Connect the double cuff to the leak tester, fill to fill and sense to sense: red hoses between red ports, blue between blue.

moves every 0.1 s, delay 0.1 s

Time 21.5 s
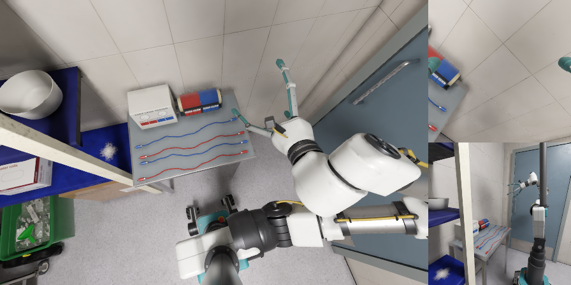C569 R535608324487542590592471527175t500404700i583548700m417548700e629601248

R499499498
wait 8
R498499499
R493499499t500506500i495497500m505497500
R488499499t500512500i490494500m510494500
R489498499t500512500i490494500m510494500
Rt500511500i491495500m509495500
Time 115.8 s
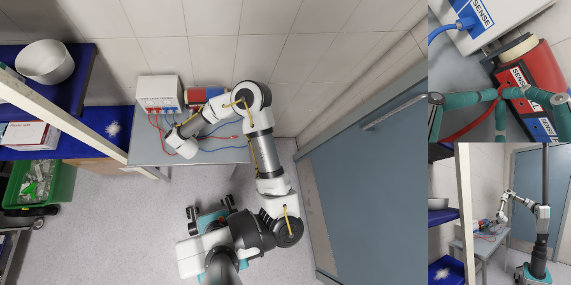C569 R471719376500552586586457526007t500490699i508505699m492506699e526612325

R500498508e508504504
R501498508e511507506
hold
hold
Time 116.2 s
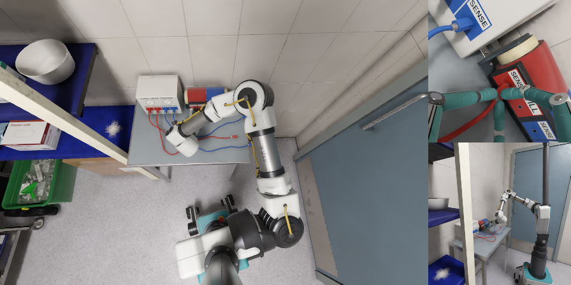C569 R471719378500552585586457527006t500490699i507504698m490504699e528613327

hold
R501499508
R501498511
R502498514
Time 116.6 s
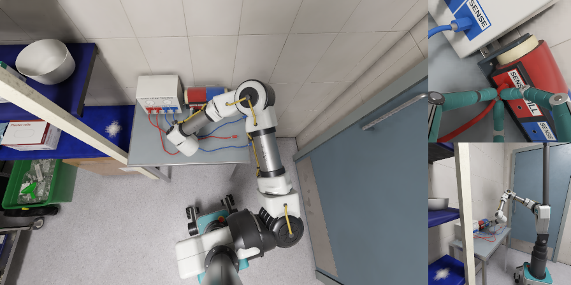C569 R471719379499552585586457527006t500489699i507503698m490504699e529614328

R503497516
R503498516
R502498514
R501499507
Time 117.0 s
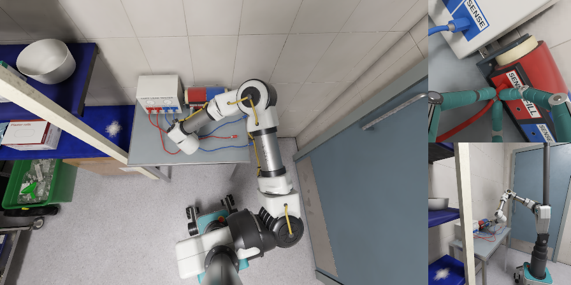C569 R471719381499553585586457527007t500488699i506503697m489503699e531614329

R499501499
R498501496
R498501494
hold
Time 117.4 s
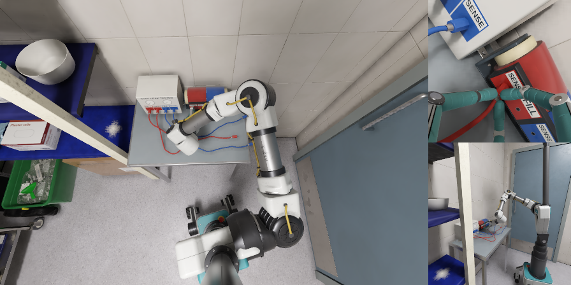C569 R471719379500552585586457526006t500490699i506504698m491505699e530614328

hold
R499500496500500500500
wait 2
Rt500505498i495496498m507495497
Rt500501500i499499500m502498499
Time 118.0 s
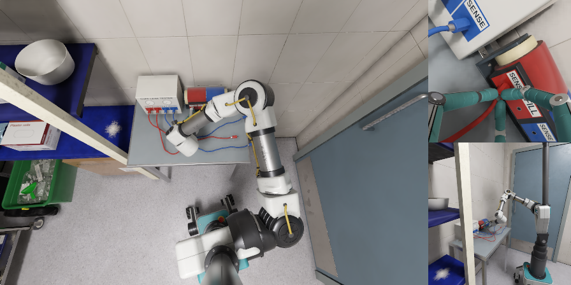C569 R471719378500551586587457526006t500491699i507505698m492506699e529614327

R499499497t500496500i504502501m497501500
Rt500494500i506502501m496501500
Rt500494501i506502501m495501501
Rt500497501
R500497498i501501500m499501500
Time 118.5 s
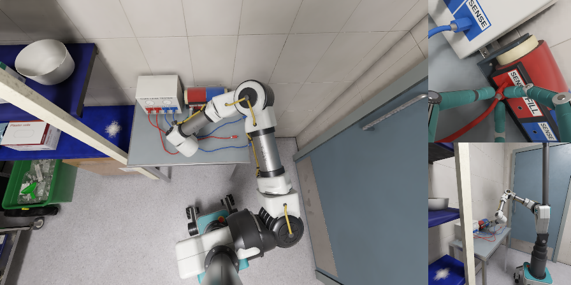C569 R470719378500552586587457526017t500485700i513507700m487507700e528614327

R500495496t500501500
R500491493500501500500
R499487489499503500500
R499482485497507500500
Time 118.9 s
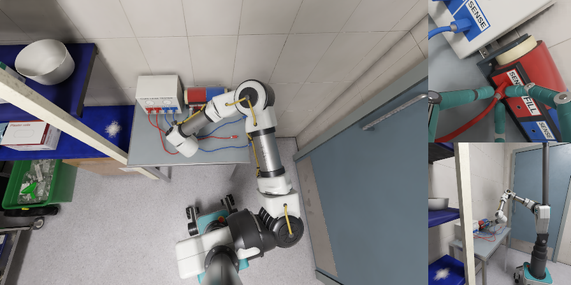C569 R471718377500552586587457526017t500485700i513508699m487508699e529613326

R499478483496512500500
R502477481494516501500
R508481480493519501500
R516487479493520501500
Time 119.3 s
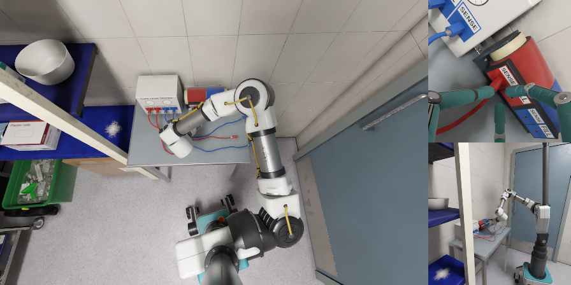C569 R471712372509555583589459518017t500485700i513508699m487508699e528610325

R524493479494521501500
R529496479495522501500e505501502
R532498479495522501500e505502502
R533499479496522501500
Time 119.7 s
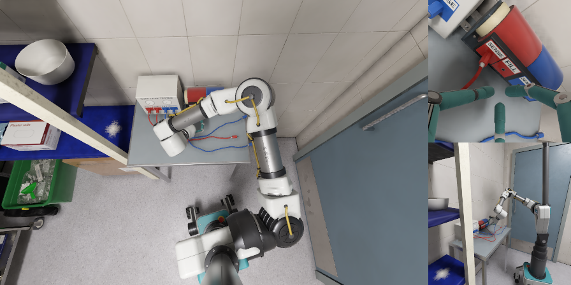C569 R480709365527562574592461499017t500485700i513508699m487508699e529609325

R533500479498522501500
R533500478499522500500
R533500478500523499500
R533500478501523498500
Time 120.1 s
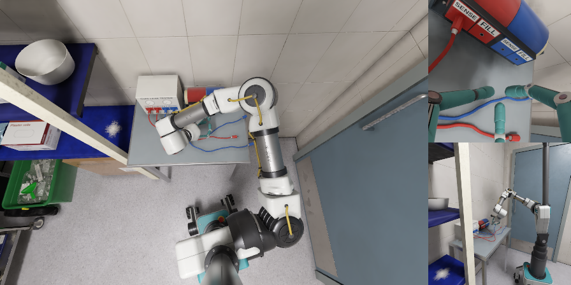C569 R494710356546565561589462473017t500485700i513508699m487508699e531611326

R533500479502523498500
R531502481503522497500
R527506484503522496500
R522512489503521494500
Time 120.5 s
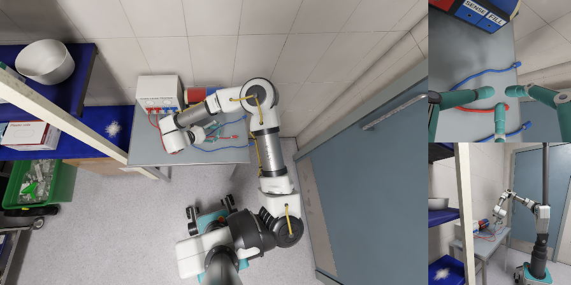C569 R505710349560563549579461453017t500485700i513508699m487508699e532613327

R516519496503521493500
R512522501504521493500
R509524503504520493500
R507522503503517494500
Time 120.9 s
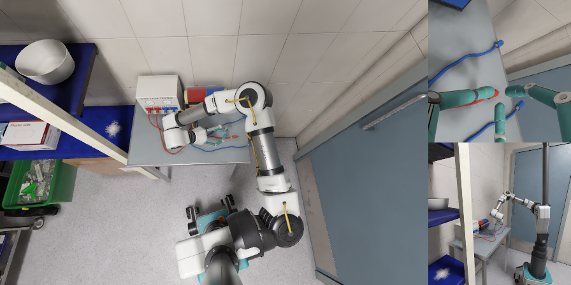C569 R513715346575556534562458433017t500485700i513508699m487508699e529621330

R505517502502513495500
R503511501501508497500
hold
hold
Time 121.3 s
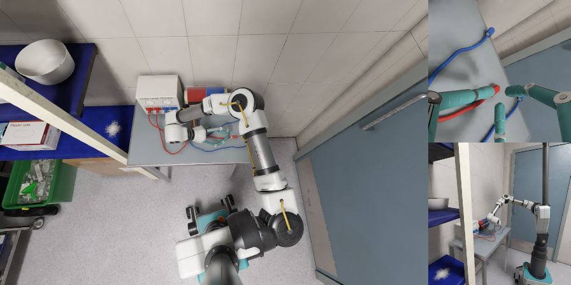C569 R515722346583551522546457423017t500485700i513508699m487508699e525629331

hold
R504504500500502500500
R509510501500505500500
R515517502500508500500
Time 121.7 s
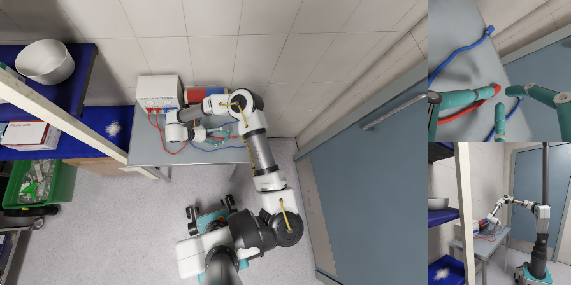C569 R516723347584550520545457422017t500485700i513508699m487508699e525630332

R517520502500508500500
R514519501500507500500
R510517500
R507511500e499506501
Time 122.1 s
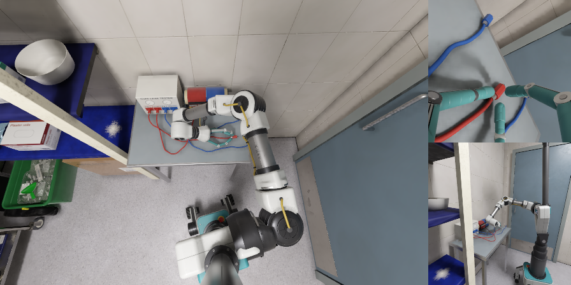C569 R521730347585550512538456418017t500485700i513508699m487508699e528635333

R506507500e501504501
R506502500e502501501
R506501499m500499500
R505502499
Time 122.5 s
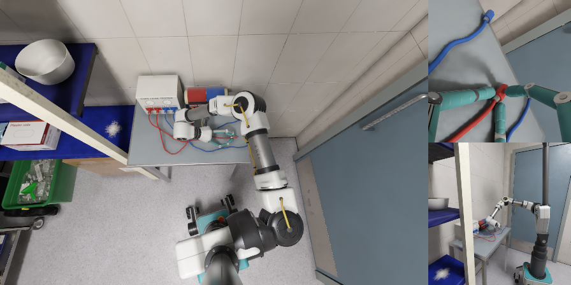C569 R524732347586550512537457418016t500487699i513508699m488508699e529636334

R503502499t500501501i498499500m501498501
Rt500504501i496497500m503497501
R502503499
R502503499t500498500i496497500m498499500
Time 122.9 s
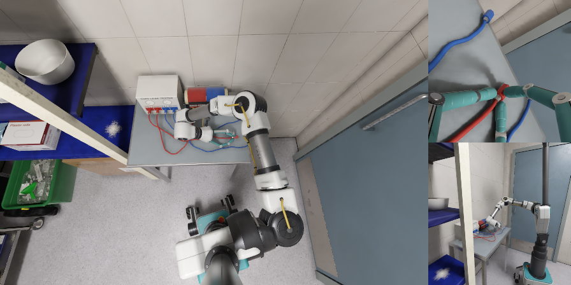C569 R524732347585550512537457418010t500490700i510506700m491508700e530636334

Rt500501499i498499499m501497499
Rt500507497i491495496m509492496
R501503499500500500500
hold
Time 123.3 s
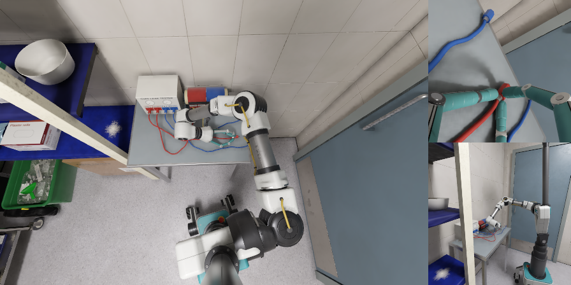C569 R525732347586550512537457418008t500491698i510505699m492507699e530637334

R501501498
R499498498
R498494498
R496487498
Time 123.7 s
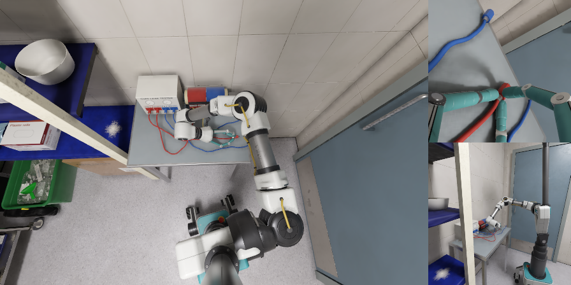C569 R525732347586550512537457418007t500492698i510505699m492507699e529637334

R494479498t500507498i491495496m509493496
R493473498t500508498i490495496m510492496
R493472497t500509497i488494496m511491495
R495479498t500510496i487493495m513490494
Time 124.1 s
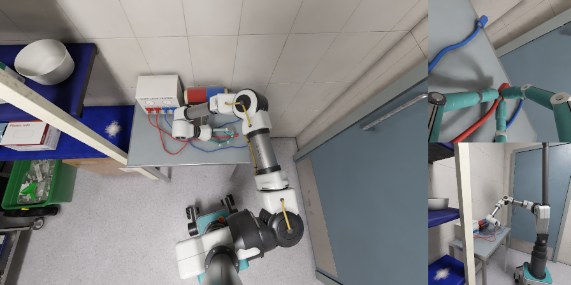C569 R522725346585551512537457418006t500492699i509505699m492507699e530632333

Rt500511496i486493495m514490494
hold
R499498499
hold
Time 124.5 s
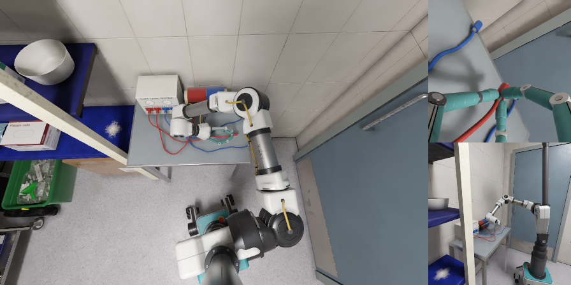C569 R522722346586550512537457418006t500492698i508504699m492507699e530630332

hold
R498499500500497499500
R497499502500494499500
R495499505501489500500
R493499508501484500500
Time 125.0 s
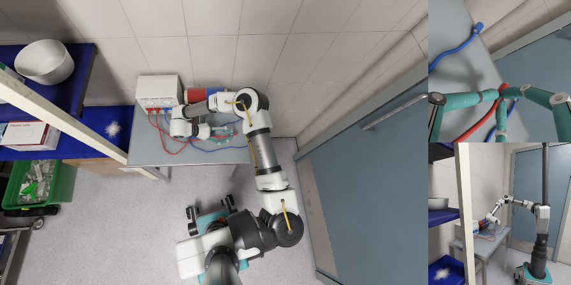C569 R521722347586550514539456419006t500492698i508504699m492507699e529630332

R492500509501480500500
R490500510501478499500
R488500510500477499500
R485498510500477500500
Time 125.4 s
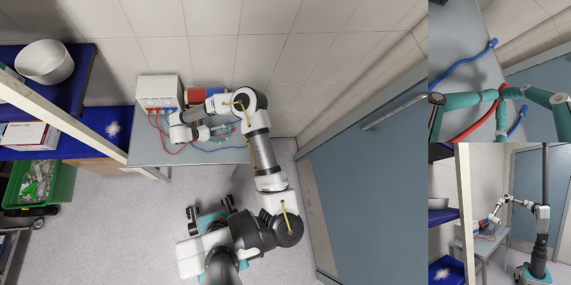C569 R518722352580549535557457430006t500492698i508504699m492507699e526626330

R483497509500477500500
R481497509501477500500
R479497508501477500500
R477497507501477500500
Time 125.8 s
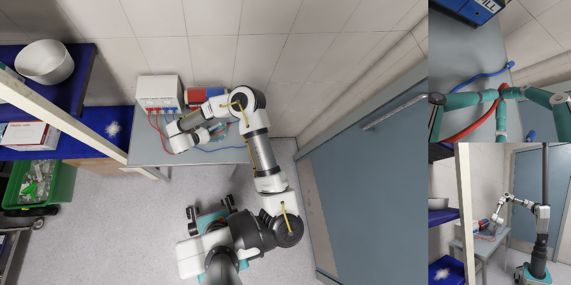C569 R513722357569549553572457446006t500492698i508504699m492507699e524623329

R475496505501477500500
R473495504501477499500
R473495504500477499500e491488492
R473495503500477499500e493487492
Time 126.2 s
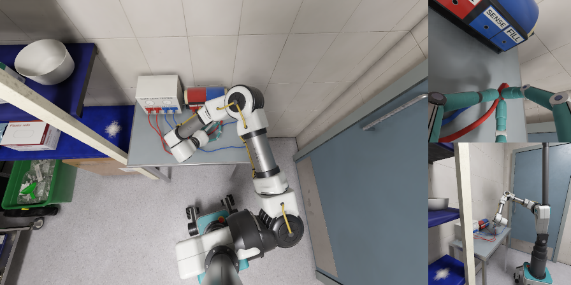C569 R502721361550548572585457470006t500492698i508504699m492507699e521618326

R473495502500477500500e495486492
R473495501501478500500e497489494
R474494501501478500500e500487494
R475495501500477500500e505489496
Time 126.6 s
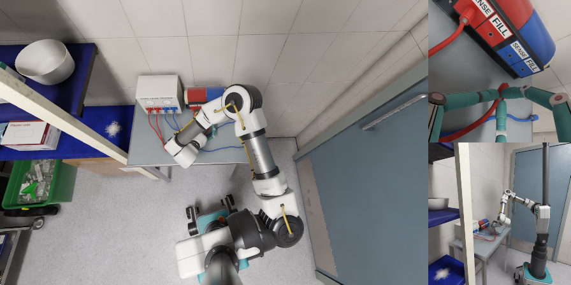C569 R493720363532548582589456490006t500492698i508504699m492507699e519614324

R479496504500478500500e514493501
R483497508500479500500e523501507
R490500509500484500500e523503508
R494501509500488500500e518503506
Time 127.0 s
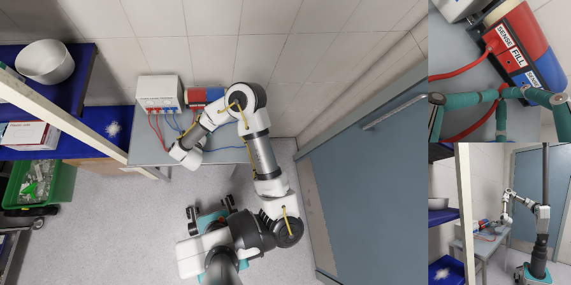C569 R483719366508547588588456516006t500492698i508504699m492507699e525611325

R497500506501493500500
R499499502
hold
hold
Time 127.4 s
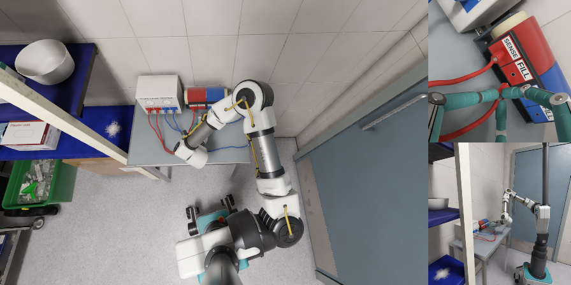C569 R482719368500547588587456523006t500492698i508504699m492507699e527611325

hold
R499499504500501500500
R499499510
R498499517500502500500
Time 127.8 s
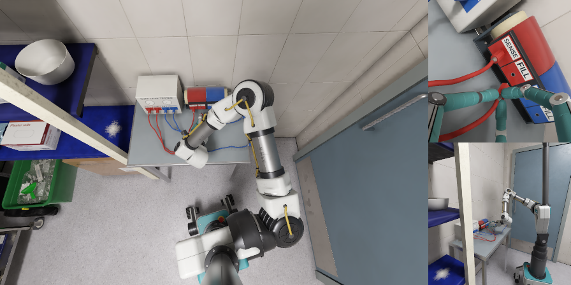C569 R482719369501547588587456522006t500492698i508504699m492507699e527612326

R498499520500502500500e512506506
R498498518e515511508
R499498515500501500500e518512509
R500498512
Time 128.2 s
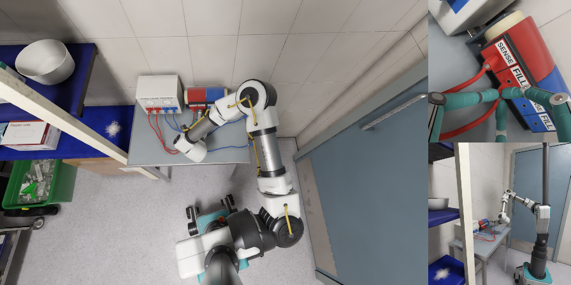C569 R482719375503547588588456520006t500492698i508504699m492507699e530613327

R500498510
R500498508
R500498508t500512496i485492494m516489493
Rt500514495i483491493m518488492
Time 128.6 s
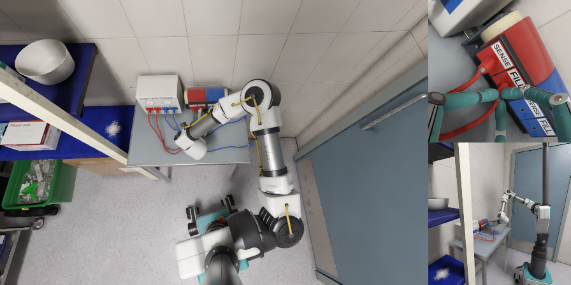C569 R482719378503547588587456521005t500492699i508504699m492506699e533615329

Rt500516494i481490491m520487490
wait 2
R501499509m520487491
R502499512
R503498515
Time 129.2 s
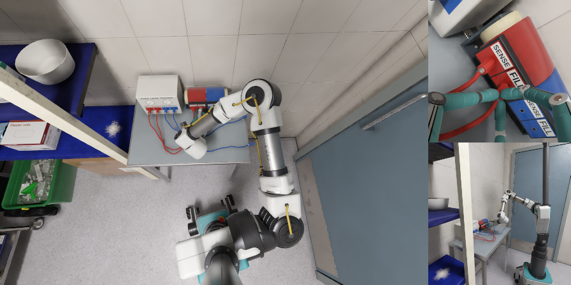C569 R482719379503547588587456521005t500492698i507503698m491505699e535615329

R503498517t500515495i484491493m519489492
Rt500509498i491495497m513493496
Rt500508498i493496498m511494496
R501500506t500507499i495498499m509496497
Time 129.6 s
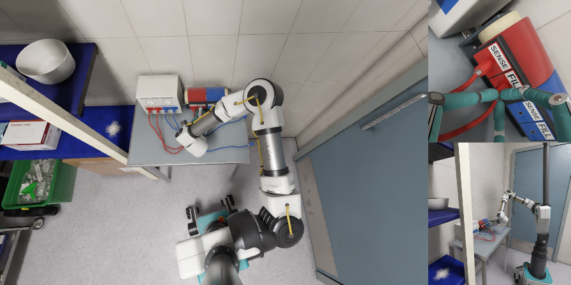C569 R482719381502548588587456522005t500491698i506503698m491505699e536614330

R499501500
R499501497
R499501495
Rt500507498i493496497m510494496
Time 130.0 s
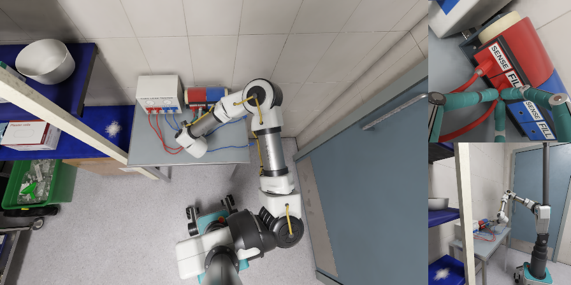C569 R482719379503547588588456521005t500492699i507504699m491506699e535615329

R500500496t500508497i491495496m511492495
Rt500509497i489494496m513491495
Rt500510496i488493495m514491494
Rt500511495i487493494m515490493
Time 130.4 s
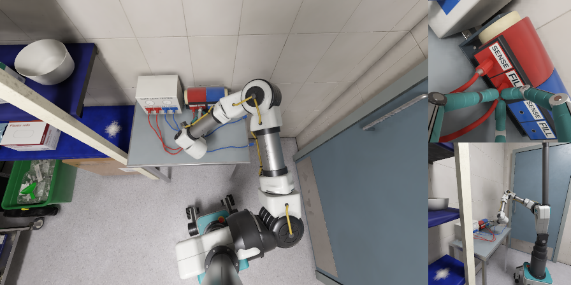C569 R482719378503547588588456520005t500492699i507504699m492506699e534615328

Rt500513495i486492493m516489492
Rt500511496i487493494m514490493
Rt500503499i495497498m507494497
Rt500496501i504502501m498499500
R499500497t500493501i507504502m495501500
Rt500493501i507504502m494501500
Ri505503501m495501500
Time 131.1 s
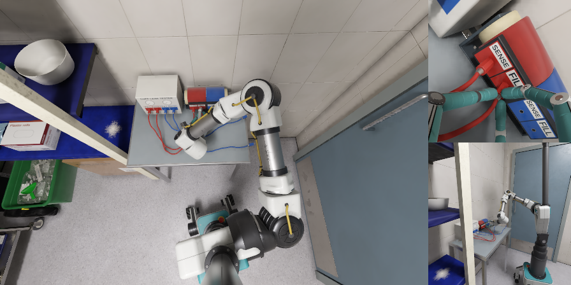C569 R482719378503547588588456520013t500487699i511506699m489507699e533615328

Rt500499500i501501500m499501500
hold
R500497498m501500500
R500495496
R500491492499501500500
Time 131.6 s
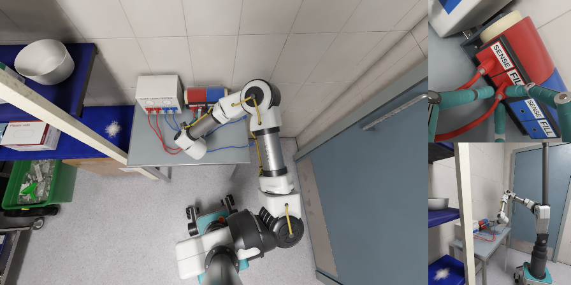C569 R482719378503547588588456520018t500484700i514508700m487508699e533615328

R499486488498503500500
R500480486497506500500
R501476484495511500500
R507476485493515501500
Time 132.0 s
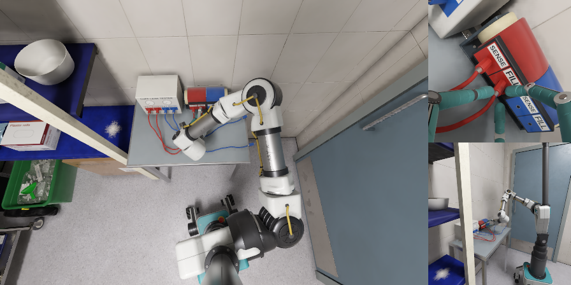C569 R482715375505549587588457519018t500485700i514508700m487508699e534612327

R517481489491518502500
R529488494491519502500
R538493499492520502500e527497502
R544497501493520502500e527500502
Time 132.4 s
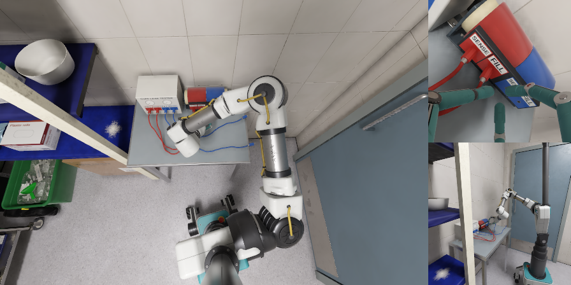C569 R490709370523558579591460503018t500485700i514508700m487508699e541608326

R547498503495521502500
R549499503497522501500
R550500503499522500500
R549501503501522499500
